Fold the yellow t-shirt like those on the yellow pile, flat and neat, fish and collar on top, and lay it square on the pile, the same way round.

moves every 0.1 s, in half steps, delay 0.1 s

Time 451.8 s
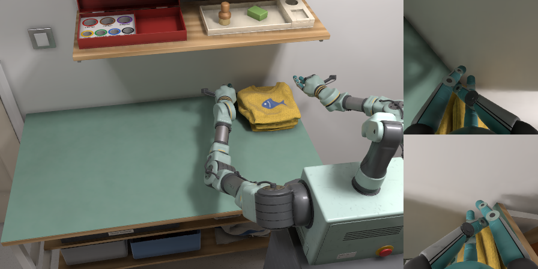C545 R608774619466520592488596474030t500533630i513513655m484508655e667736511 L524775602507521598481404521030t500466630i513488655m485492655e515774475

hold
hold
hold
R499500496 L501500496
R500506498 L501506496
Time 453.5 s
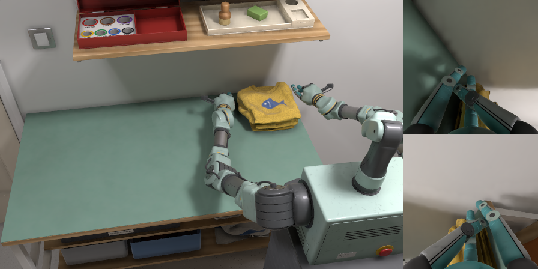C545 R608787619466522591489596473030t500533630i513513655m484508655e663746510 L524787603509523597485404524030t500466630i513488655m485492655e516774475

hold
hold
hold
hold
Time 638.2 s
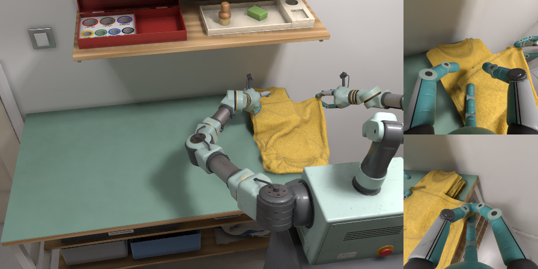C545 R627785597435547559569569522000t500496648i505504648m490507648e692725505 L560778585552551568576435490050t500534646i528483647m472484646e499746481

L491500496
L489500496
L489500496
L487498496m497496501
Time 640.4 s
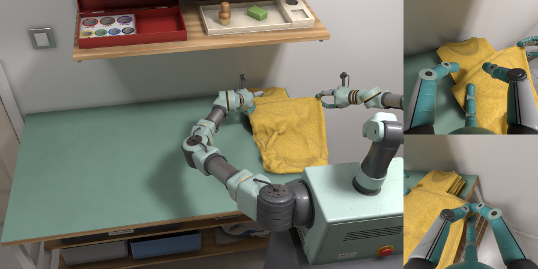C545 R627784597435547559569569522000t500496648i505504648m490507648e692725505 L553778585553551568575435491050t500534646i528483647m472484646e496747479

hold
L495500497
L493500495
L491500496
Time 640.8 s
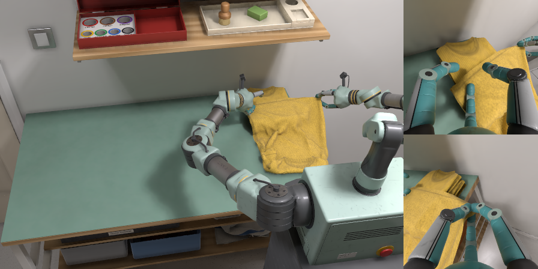C545 R627784597435547559569569522000t500496648i505504648m490507648e692725505 L553778585553551568575435491050t500534646i528483647m472483647e496746479

L491500496m497494501
L491500496
L491498496
L493494497m497495500
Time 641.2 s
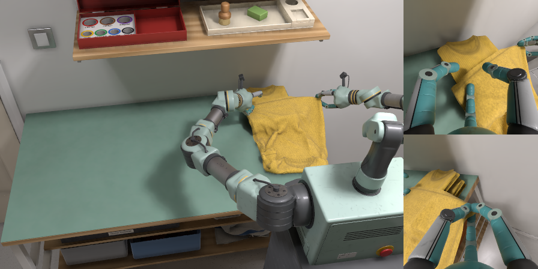C545 R627785597435547559569569522000t500496648i505504648m490507648e692725505 L552778584552551568575435491050t500534646i528483647m472483647e495746478

L495488497502500502500
L498482498
L499478496m498497500
L497480496
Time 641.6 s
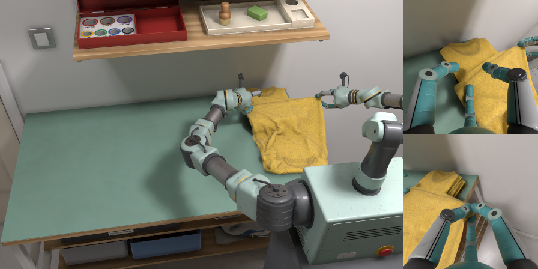C545 R627785597435547559569569522000t500496648i505504648m490507648e692725505 L551777585552551569576435490053t500534646i528483647m470479647e495746478

L493486495m501503500
L482492493m502504500
L472494491m502504500
L461494489
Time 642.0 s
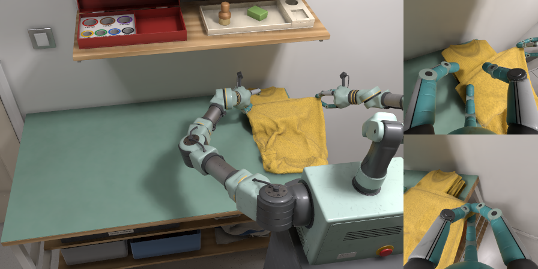C545 R627785597435547559569569522000t500496648i505504648m490507648e692724505 L549775584552551569576435490052t500534646i528483647m470482647e494745478

L459496487
L461498489
L463502488
L468508490
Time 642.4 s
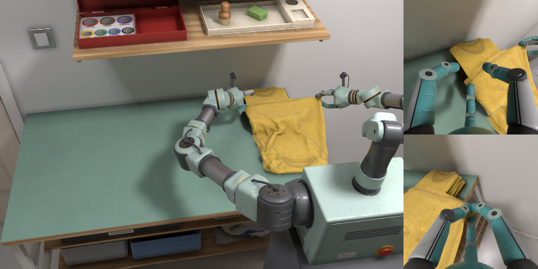C545 R627784597435547559569569522000t500496648i505504648m490507648e692724505 L543775583552551569576435490051t500534646i528483647m471483647e490745475

L468514492
L472522491
L476528492
L486530492
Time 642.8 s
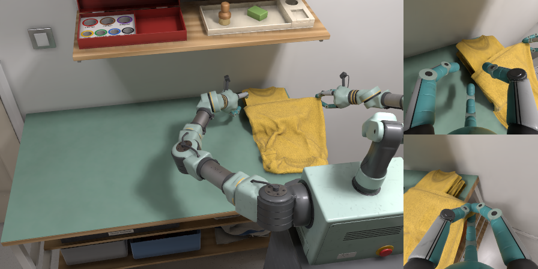C545 R627784597435547559569569522000t500496648i505504648m490507648e692724505 L537778582552551569576435490051t500534646i528483647m471483647e488746473

L493526495
L500526498
L502524498
L504522497
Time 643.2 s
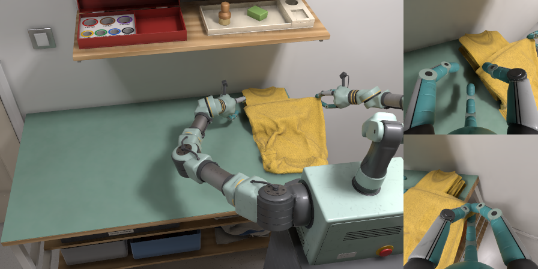C545 R627785597435547559569569522000t500496648i505504648m490507648e692725505 L535783581552550569576435490051t500534646i528483647m471483647e488750472

L502520498
L502518498
L502514500
hold
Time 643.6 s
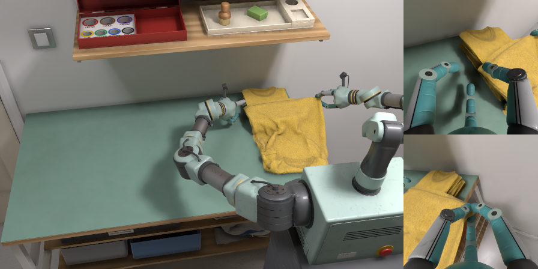C545 R627785597435547559569569522000t500496648i505504648m490507648e692725505 L536788581552551569576435490051t500534646i528483647m471483647e490752472

hold
L501498496500500502500
hold
hold
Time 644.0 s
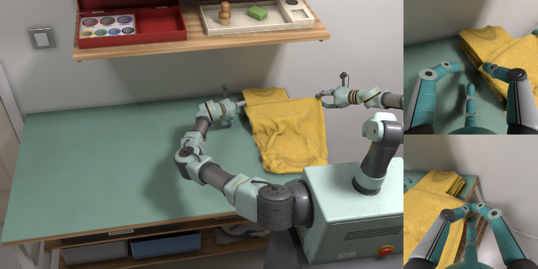C545 R627785597435547559569569522000t500496648i505504648m490507648e692724505 L536789582552551569576436490051t500534646i528483647m471483647e490753472

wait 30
L504496499
L508496501
L513496502
L514498501
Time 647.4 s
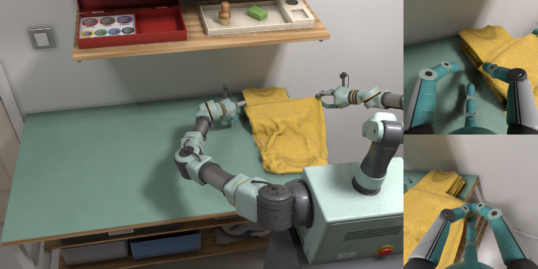C545 R627784597435547559569569522000t500496648i505504648m490507648e692725505 L536789582552551569576436490051t500534646i528483647m471483647e490752472

L514498501
L514498501500500498500
L513496502
L513496502
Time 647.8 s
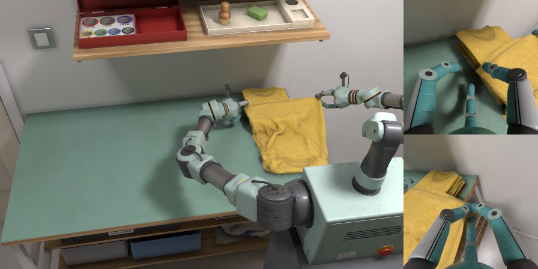C545 R627785597435547559569569522000t500496648i505504648m490507648e692725505 L539789583552551569576436490051t500534646i528483647m471483647e492753473

L514496499
L516496501
L516494501
L514494501
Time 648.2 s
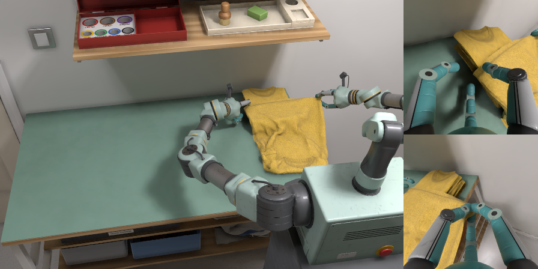C545 R627785597435547559569569522000t500496648i505504648m490507648e692725505 L541789583552551569576435490051t500534646i528483647m471483647e493753474

L513494502
L512492500
L512490500
L510490500
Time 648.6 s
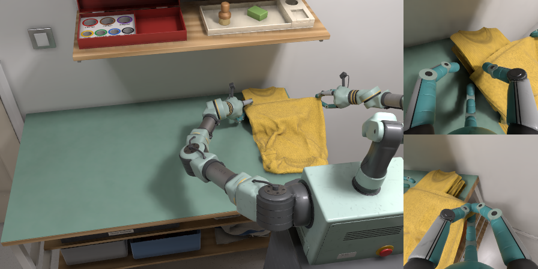C545 R627785597435547559569569522000t500496648i505504648m490507648e692725505 L543788584552551569576435490051t500534646i528483647m471483647e494752475

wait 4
L501496496
hold
hold
Lt500496500i495503500m505503500
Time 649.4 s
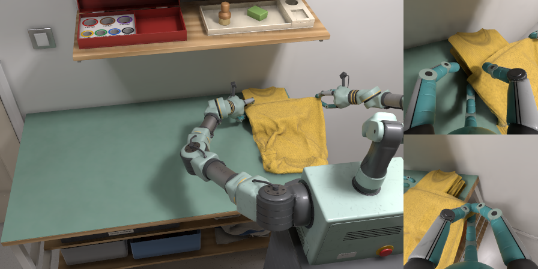C545 R627785597435547559569569522000t500496648i505504648m490507648e692725505 L545787585552551569576435490051t500534646i528483647m471483647e495752476

L501492496
L503486493t500496501i495503500m505503500
L503482493t500496501
L503482493t500496499i495504498m505503498
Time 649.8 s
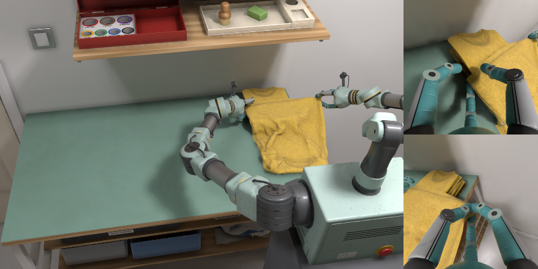C545 R627785597435547559569569522000t500496648i505504648m490507648e692725505 L545787584552551569576435490040t500529647i523486647m476486647e495751476

L503482493t500498500i500501500m501501500
L503482495t500499500
L503482495
L505482495m500501500
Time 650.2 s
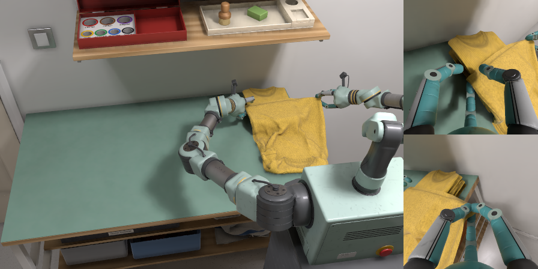C545 R627785597435547559569569522000t500496648i505504648m490507648e692725505 L545784584552551569576435490036t500526647i522488647m478486647e494750476

L507484495
L507484495
L509484496
L510486498
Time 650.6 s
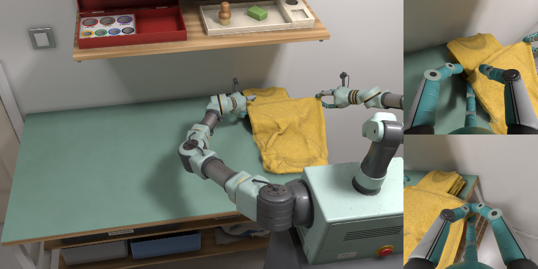C545 R627785597435547559569569522000t500496648i505504648m490507648e692725505 L546782584552551569575435490036t500526647i523487647m477487647e493749476

L510488498
L510490498
hold
hold
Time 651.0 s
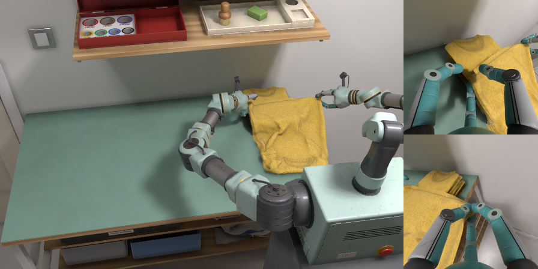C545 R627785597435547559569569522000t500496648i505504648m490507648e692725505 L548780584552551569576435490036t500526647i523487647m477487647e493748476

hold
L503496495503502506500
L505496495506504511500
L505496495511508518500
L505496495512510522500
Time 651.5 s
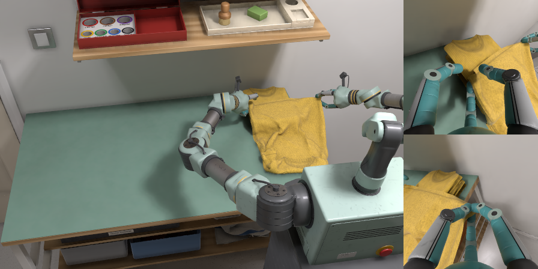C545 R627785597435547559569569522000t500496648i505504648m490507648e692725505 L548780584552551569577437489036t500526647i523487647m477487647e494747477

L507496495515514528500
L509494494515516530500
L511494494518518533500
L511496492519518535500
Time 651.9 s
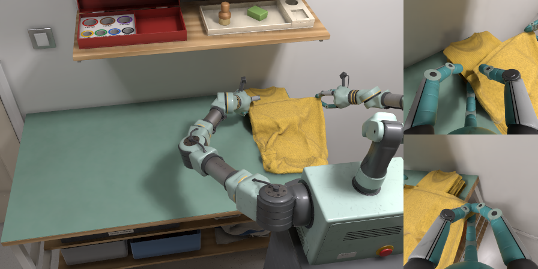C545 R627785597435547559569569522000t500496648i505504648m490507648e692725505 L549780583549553569584451478036t500526647i523487647m477487647e493745477

L509498492519520537500
L509498492519520537500
L509498492517520538500
L511498492517520536500
